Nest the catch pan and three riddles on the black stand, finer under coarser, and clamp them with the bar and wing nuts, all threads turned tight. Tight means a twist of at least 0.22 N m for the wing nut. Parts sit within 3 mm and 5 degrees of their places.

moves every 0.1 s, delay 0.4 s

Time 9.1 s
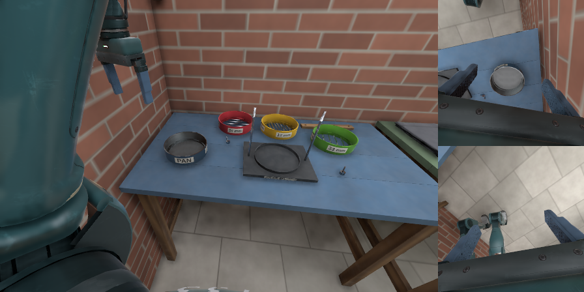C537 R616565262501600500585499447110e613502187 L443545357500600500415500553110e481478293 E532537

hold
R500497500 L500497500
R500490500e500491500 L500490500e500491500
R500482500e500482500 L500482500e500482500
R500477500e500478500 L500477500e500478500
R500477500e499478500 L500477500e500479500
R500479500e500479500 L500479500e500479500
R500486500e501482500 L500486500e500481501
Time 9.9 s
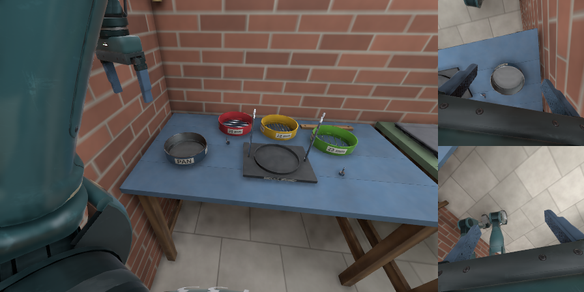C537 R616564262501600500585499447110e613503187 L443544357500600500415500553110e481479293 E532537

hold
hold
hold
hold
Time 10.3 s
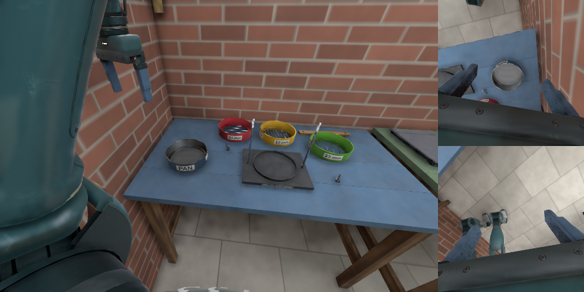C537 R616564262501600500585499447110e613502187 L443544357500600500415500553110e481479293 E532537

hold
B501500501
B507497506
B518493515
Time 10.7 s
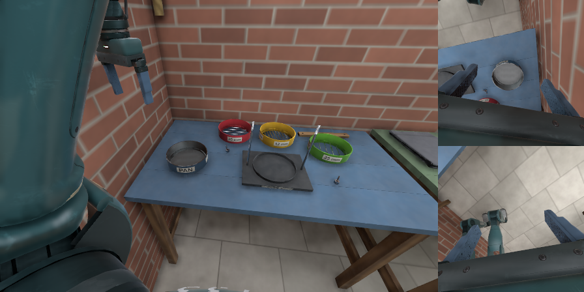C537 R616565262501600500585500447110e613502187 L443545357500600499415500553110e481478293 E532537

B529489525
B539486533
B547484541
B554482546
B559480551
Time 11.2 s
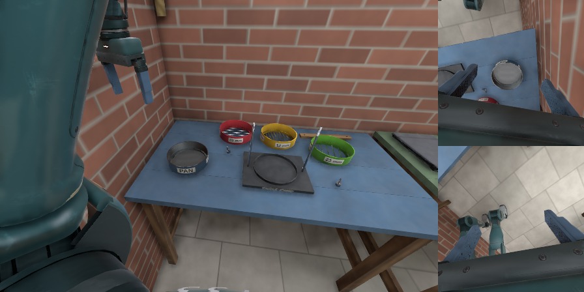C537 R616565262501600500585499447110e615502189 L443545357500600500415500553110e483478295 E532537

B562479553
B561480553
B560480552
B556481548
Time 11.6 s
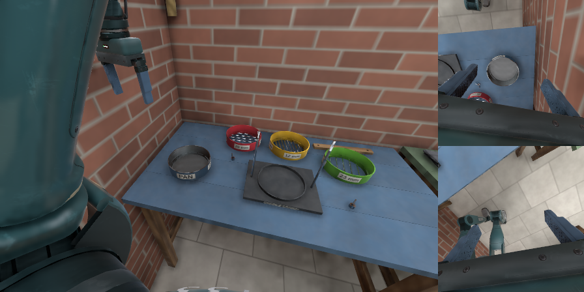C537 R616565262501600500585499447110e613502187 L443545357500600500415500553110e482478294 E532537

B550483543
B543486537
B534488530
B524491521
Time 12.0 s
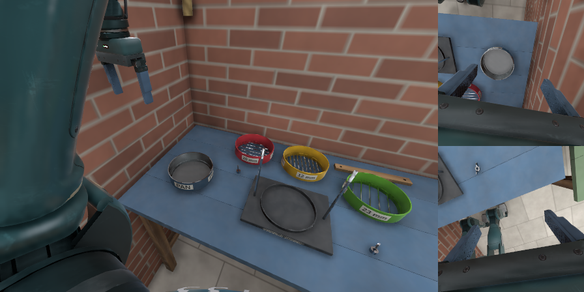C537 R616565262500600500585500447110e616502192 L443545357500600500415500553110e483478295 E532537

B513495512
hold
hold
hold
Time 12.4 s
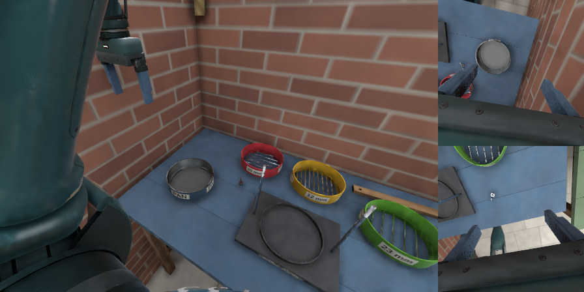C537 R616565262500600500585499447110e612501187 L443545357500600499415500553110e481478293 E532537

hold
hold
hold
hold
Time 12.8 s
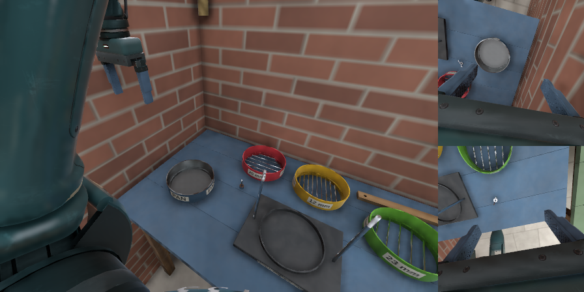C537 R616565262501600500585499447110e613502187 L443545357500600500415500553110e482478293 E532537

E493502
E471507
E439515
E409522
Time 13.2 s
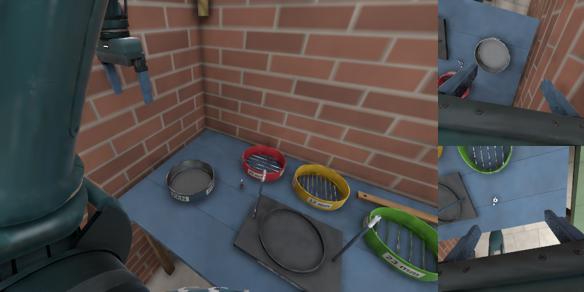C537 R616565262501600500585499447110e613502187 L443545357500600500415500553110e481478293 E532537

E393526
E396525
E418519
E451511
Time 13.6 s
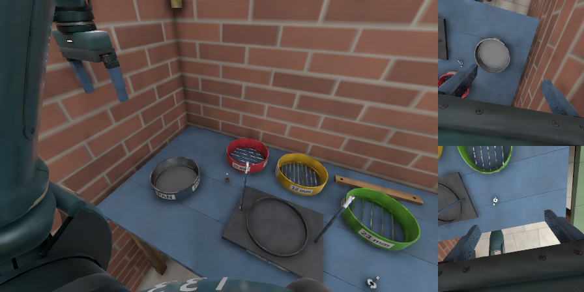C539 R612565274501600500590499456110e616501200 L430544351500600500410500544110e475477292 E526539

hold
hold
hold
hold
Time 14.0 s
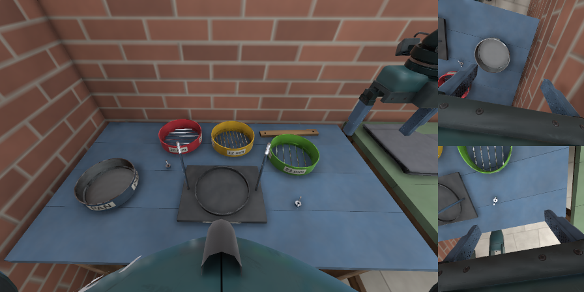C545 R579562322501600500600499502110e616499258 L382542308500600500400500499110e449475275 E499545

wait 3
R503500500500501500500
R510500500501504500500
R518501499501508500500
R525502497501511500500
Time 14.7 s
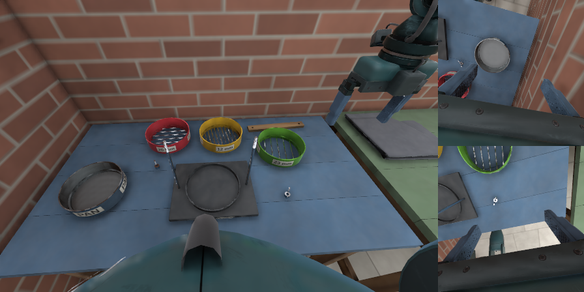C546 R574562326501600500600499507110e615498264 L378541302500600500400500494110e446475273 E496546

R531504496502514500500
R535508494502517501500
R537512492501518501500e517524479
R536517491500519502500e516528480
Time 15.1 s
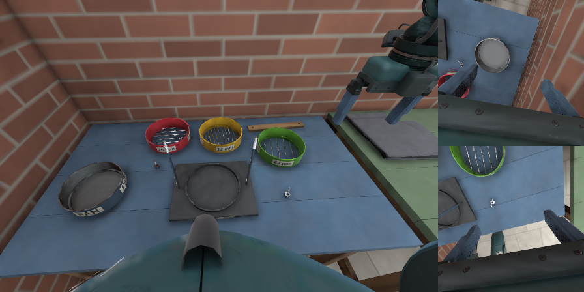C546 R580562326501600501600499498110e617500261 L378541302500600500400500494110e446475273 E496546

R532523490499520503500e515534483
R525530491499520503500e514542487
R517535493498518503500e511545493
R508538496497516504500e507547500
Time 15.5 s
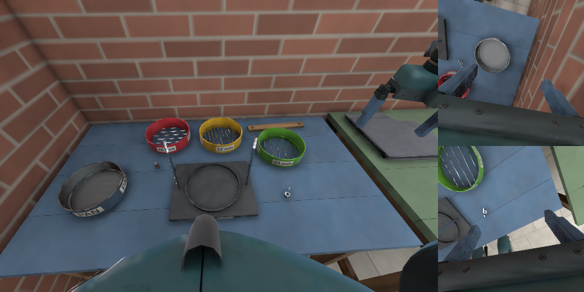C546 R593565323500600504597501476110e624509253 L378541302500600500400500494110e446475273 E496546

R498539500496514504500e503548507
R488538505496511503500e499548515
R479536509496508501500e495546519
R471529514497506500500e491540525
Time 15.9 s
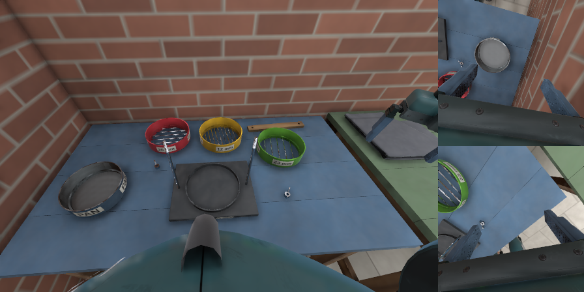C546 R604580320494600503585506447110e630527247 L378541302500600500400500494110e446475273 E496546

R467524515497504499500e487534530
R466519517498501498500e485528531
R465514518500500497500e483522532
R466508517501500496500e483516530
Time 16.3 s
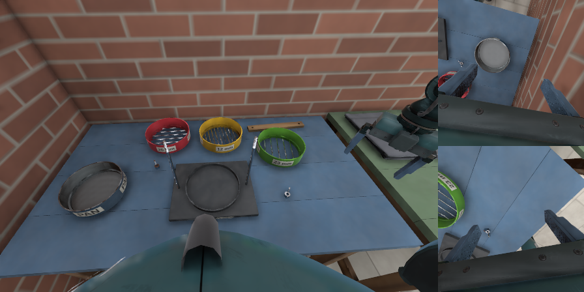C546 R598596323491600498575506434110e630548252 L378541302500600500400500494110e446475273 E496546

R470504515502499496500e484510527
R474502513502499496500e486506523
R479500510502499496500e488504519
R485499507e491501514
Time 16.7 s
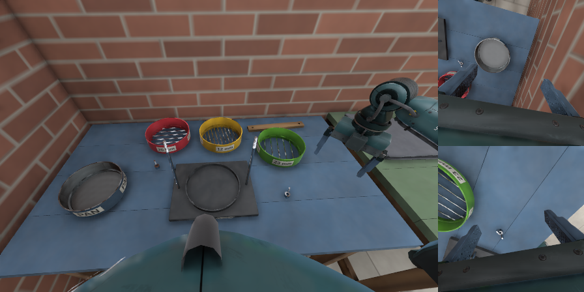C546 R584602329493600496573503432110e624561266 L378541302500600500400500494110e446475273 E496546

R492500504501499499500
R497500502
hold
hold
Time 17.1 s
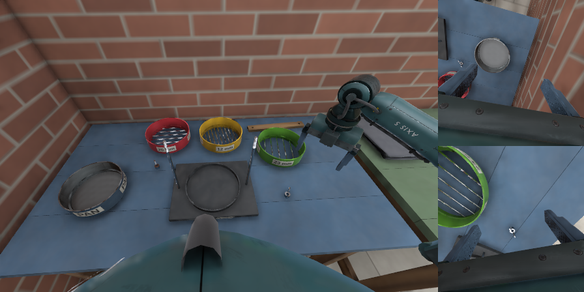C546 R572603335500600499574499433110e617564277 L378541302500600500400500494110e446475273 E496546

R500500500 L501495493493500501460
L502489486486500502460
L504483479479499502460
L505479474473498503460e507512515
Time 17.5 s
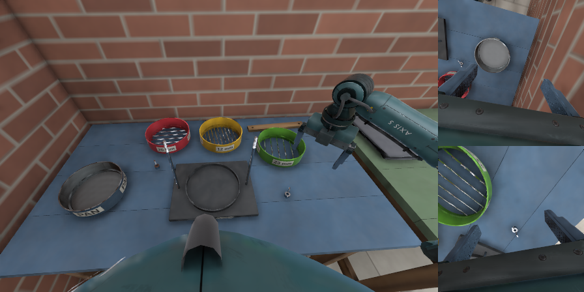C546 R570603336501600500575500434110e616564279 L378541302500600500400500494110e446475273 E496546

L505477471469497504460e507515517
L506476470467495505460e507518520
L507476472467492505460e505520521
L508476475467491506500e503522522
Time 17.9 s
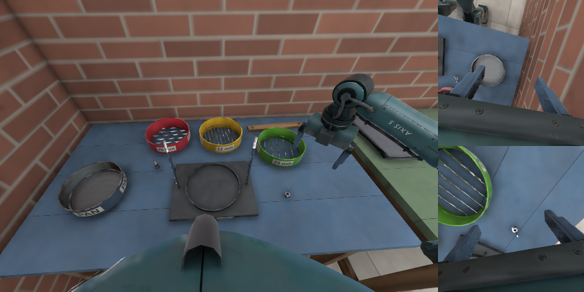C546 R570603336501600500575500434110e616564279 L379536295498597476400496494082e449478277 E496546

L508479478467490506500e501523521
L510480482468488505500e499524521
L511482486468487505500e497526520
L512483489469486505500e497530521
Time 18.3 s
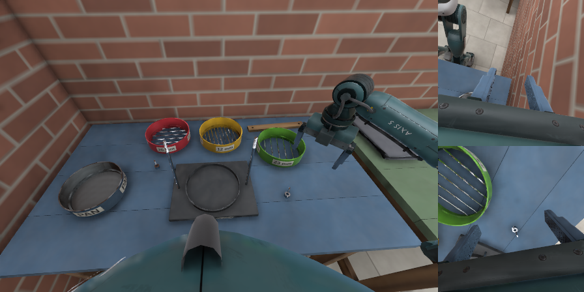C546 R570603336501600500575500434110e616564279 L382525283495574433402484489046e451485285 E496546

L512486493473486505500e500549528
L512489497476487505500e499571533
L514492501478488505500e495582529
L514493503480488505500e488579519
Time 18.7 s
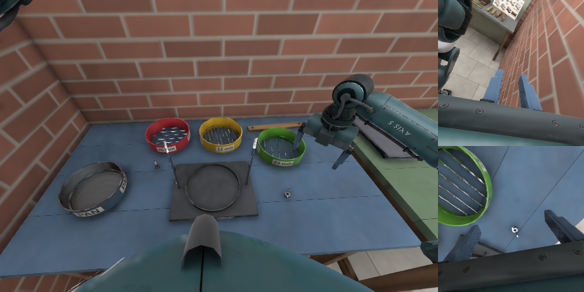C546 R570603336501600500575500434110e616564279 L386518276503540408406471484028e452495293 E496546

Re500500500 L515494504480487505500e480579510
L517496507479486506500e475577501
L520498512478484509500e468576492
L523501516478482511500e462572483
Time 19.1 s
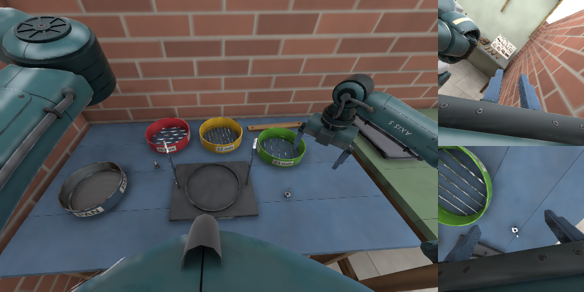C546 R570603336500600500575500434110e616564278 L392512274523501403413455479028e450522306 E496546

L526506519479481514500e454569472
L528512523479480517500e448563463
L529519526480480520500e442552455
L530525527483481523500e442537452
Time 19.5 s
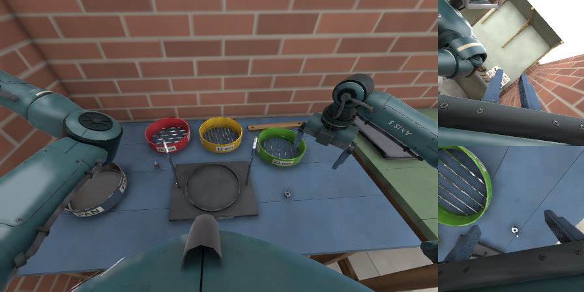C546 R570603336500600500575500434110e616564278 L399510277542478412423441478028e440556307 E496546

L529532526486483526500e439521449
L527538525488485528500e442506452
L524543523491488531500e444491456
L520547521493491532500e449479464
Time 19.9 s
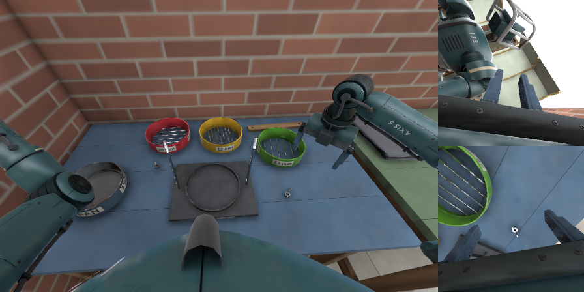C546 R570603336500600500575500434110e616564278 L413516288575471440452414482028e418582292 E496546

L515549518495494533500e456471473
L510550516497496534500e465467482
L506550514500497535500e473465490
L502550512501499534500e482469496
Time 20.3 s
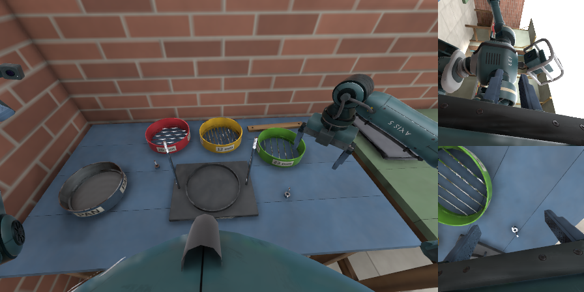C546 R570603336500600500575500434110e616564278 L425534299591500459496400492028e393586271 E496546

L498552512502500534500e488474501
L494553513503500534500e492477504
L491553513506499533500e493480502
L489553513508499531500e494481501
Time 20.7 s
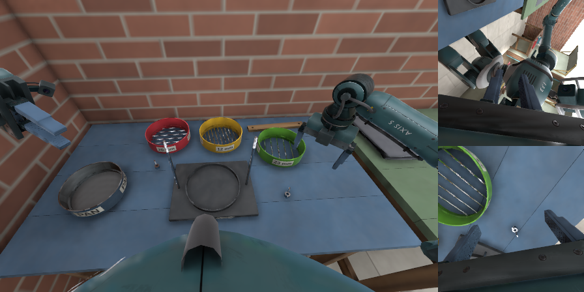C546 R570603336501600500575500434110e616564279 L429556305582544462546411496028e378573263 E496546

L487553513510499528500e494483499
L486553514512500526500e496488499
L486549513513500522500
L487544512514501519500
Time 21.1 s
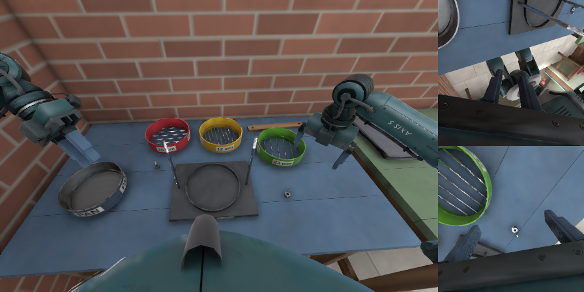C546 R570603336501600500575500434110e616564279 L426580311550579466583444492028e374563264 E496546

L491537510514502515500
L494529508513502511500
L496522506510502508500
L497515504507501506500
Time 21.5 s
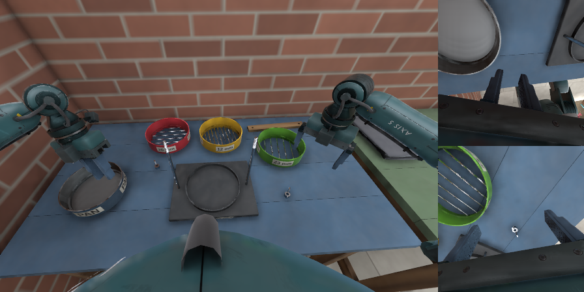C546 R570603336501600500575500434110e616564279 L421603316518597481597479485028e372559263 E496546

L499509502504501503500
hold
hold
L501508499
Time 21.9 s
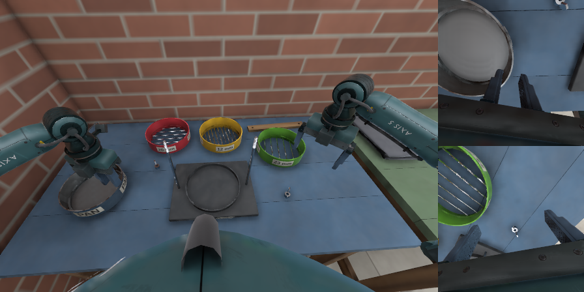C546 R570603336501600500575500434110e616564279 L418615320502600498598498480028e372562261 E496546

L503517498
L502523498499500499500
L501523500
L500520500
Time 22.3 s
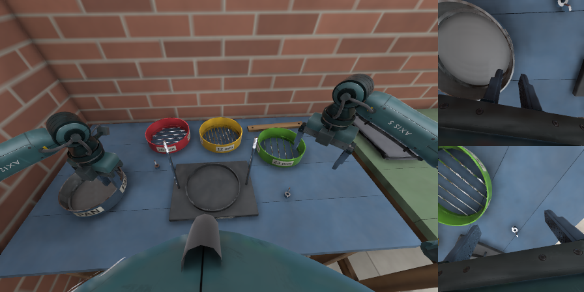C546 R570603336501600500575500434110e616564279 L418616320500600500598500480028e372562260 E496546

L500515500
L500508500
L500502500
hold
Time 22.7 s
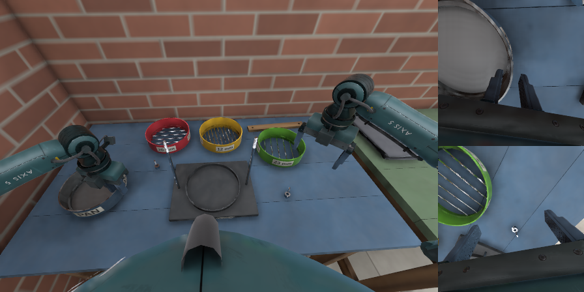C546 R570603336501600500575500434110e616564279 L419625319501600499598499480028e373565260 E496546

hold
L500500500500500500472
hold
hold
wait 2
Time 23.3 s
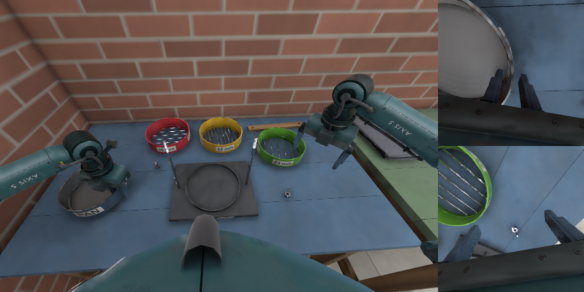C546 R570603336501600500575500434110e616564279 L419629319501600499598499480028e373567260 E496546

hold
L500493499
L500481499
L505467500500501500500
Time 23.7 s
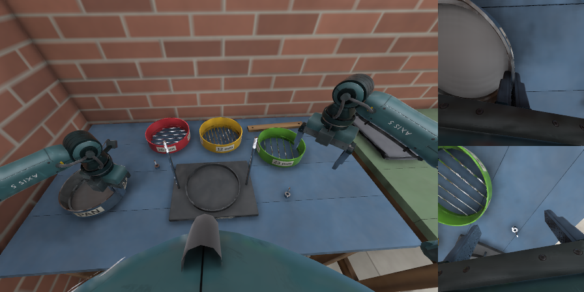C546 R570603336501600500575500434110e616564279 L418629319501600499598499480003e373567260 E496546

L513455498501505501500
L521452496501508502500
L526453494500509502500
L528455493500510501500
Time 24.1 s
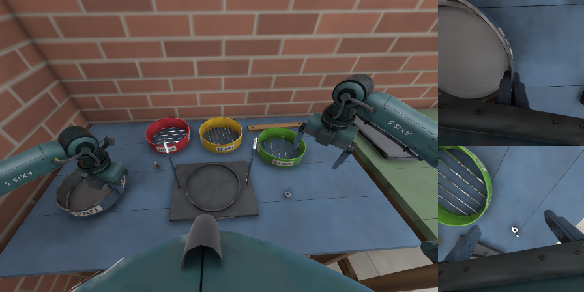C546 R570603336501600500575500434110e616564278 L419624319502600499598498480003e373566260 E496546

L528455494500511500500e509484524
L528455493500512500500e509473526
L528454493500513501500e510465527
L528454493501513501500e511460525
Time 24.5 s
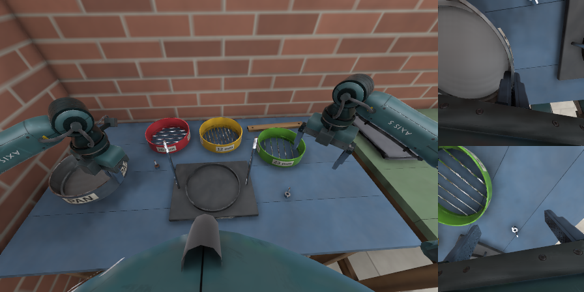C546 R570603336501600500575500434110e616564278 L429604317501600499595499468003e374562265 E496546

L527455493501513501500e512457522
L529456492501514501500e516454520
L532458492500514501500e519453519
L536463493500514501500e524456519
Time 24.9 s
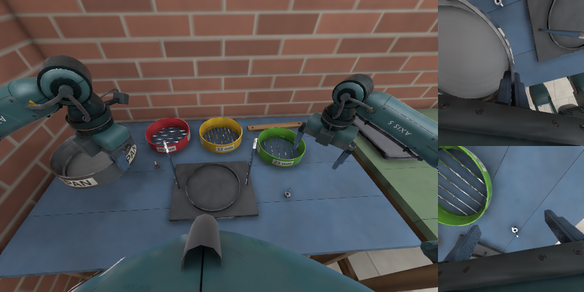C546 R570603336501600500575500434110e616564278 L439587314501600499589498454003e378552275 E496546

L541470494501515501500e531460520
L547477494501516500500e536469522
L549485494501516500500e540482524
L551493495501516500500e544489524
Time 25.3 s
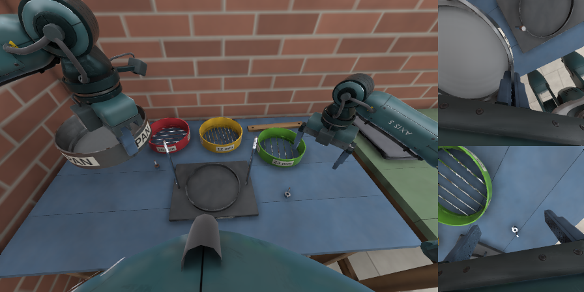C546 R570603336501600500575500434110e616564279 L454566310501600498576498435003e384532284 E496546

L552499496501516501500e546491522
L549508496501516501500
L545520497502515500500
L534532498502514500500
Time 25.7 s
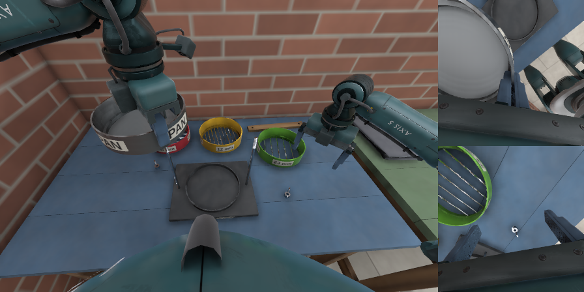C546 R570603336501600500575500434110e616564278 L474558307501600498557498418003e399520294 E496546

L520543498501513500500
L506549498501511500500
L497551499501510500500
L492552499501510500500
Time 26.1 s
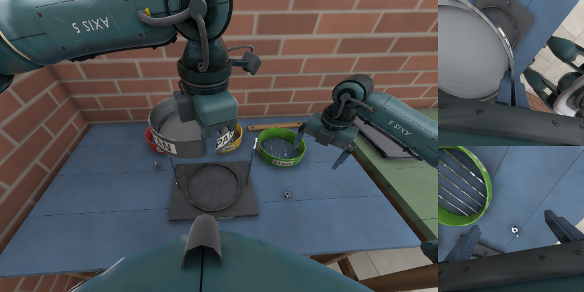C546 R570603336501600500575500434110e616564278 L495564305500600499536499407003e419519303 E496546

L491551499501509500500
L492549499501508500500
L493549500501508500500
L495541500502506500500
